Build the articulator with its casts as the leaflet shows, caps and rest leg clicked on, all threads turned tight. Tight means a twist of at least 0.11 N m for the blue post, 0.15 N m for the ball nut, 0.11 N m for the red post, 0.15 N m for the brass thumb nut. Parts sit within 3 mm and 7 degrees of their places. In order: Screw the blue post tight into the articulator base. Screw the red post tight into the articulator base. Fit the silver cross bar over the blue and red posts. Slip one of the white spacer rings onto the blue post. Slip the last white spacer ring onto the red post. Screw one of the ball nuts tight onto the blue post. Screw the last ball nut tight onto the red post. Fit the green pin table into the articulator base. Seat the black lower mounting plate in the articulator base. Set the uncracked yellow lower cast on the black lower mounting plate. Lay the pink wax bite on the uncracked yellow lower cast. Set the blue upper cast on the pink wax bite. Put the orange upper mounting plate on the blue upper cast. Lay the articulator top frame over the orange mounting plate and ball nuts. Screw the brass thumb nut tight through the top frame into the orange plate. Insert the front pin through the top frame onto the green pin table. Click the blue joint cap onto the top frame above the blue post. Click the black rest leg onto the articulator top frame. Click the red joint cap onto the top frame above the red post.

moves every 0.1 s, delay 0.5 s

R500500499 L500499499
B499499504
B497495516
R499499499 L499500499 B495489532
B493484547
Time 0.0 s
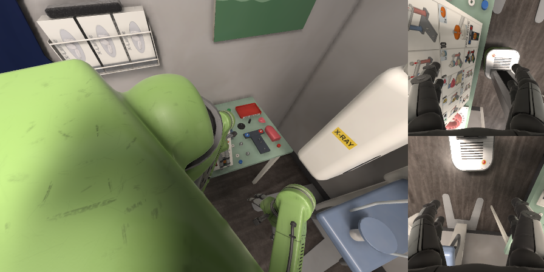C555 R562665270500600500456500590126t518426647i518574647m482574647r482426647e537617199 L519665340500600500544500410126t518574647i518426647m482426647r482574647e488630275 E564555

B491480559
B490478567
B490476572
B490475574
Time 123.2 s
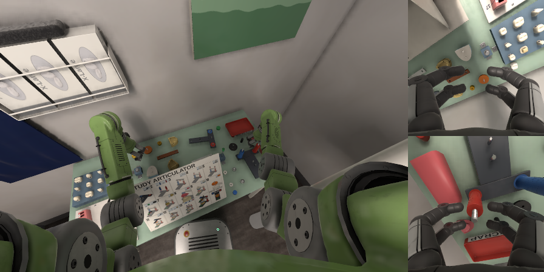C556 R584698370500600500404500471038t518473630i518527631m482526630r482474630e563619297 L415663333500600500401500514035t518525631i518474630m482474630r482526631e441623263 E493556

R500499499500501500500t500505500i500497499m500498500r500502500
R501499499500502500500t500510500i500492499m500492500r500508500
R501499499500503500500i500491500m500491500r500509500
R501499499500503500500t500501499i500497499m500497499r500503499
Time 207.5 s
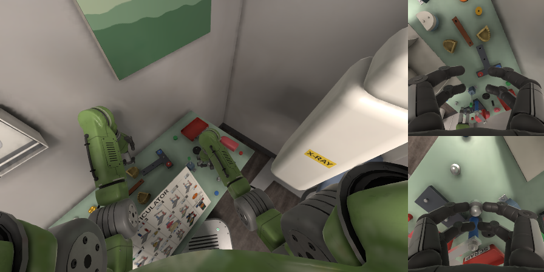C556 R508692338500600500405500468019t519483630i518518630m482509626r482491626e541624268 L417650327500600500473500596037t518526630i518474631m482474630r482526630e444608257 E493556

R498488505500460500500
R497489506500460500500
R496492509500460500500
R494495510500459500500
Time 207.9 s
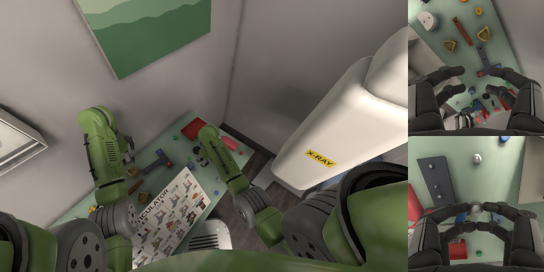C556 R507687340500600500438500421019t518484631i518518631m482507626r482493626e539623270 L417650327500600501473500596037t518526630i518474631m482474630r482526630e444608257 E493556

R494496511500459500500
R494497511501461500500
R495499510501462500500
R496503508500467500500
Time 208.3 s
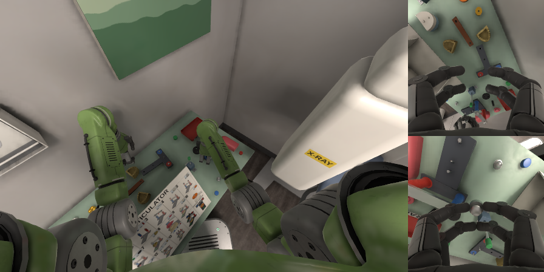C556 R505682343500600500492500400019t518484631i518518631m482507626r482493626e538623274 L417650327500600501473500596037t518526630i518474631m482474630r482526630e444608257 E493556

R498506505500475500500
R499509502500484501500
R500511500501493501500
R501509499
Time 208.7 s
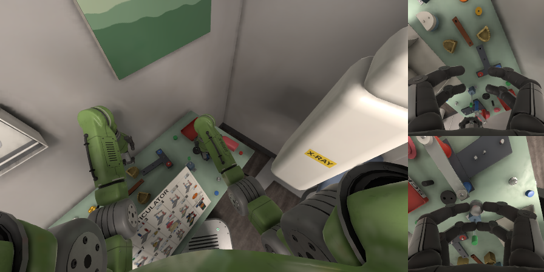C556 R503681347500600500548500412019t518484631i518518631m482507626r482493626e535623278 L417650327500600501473500596037t518526630i518474631m482474630r482526630e444608257 E493556

hold
R501500499500500500500i499488494m500499500r500501500
hold
hold
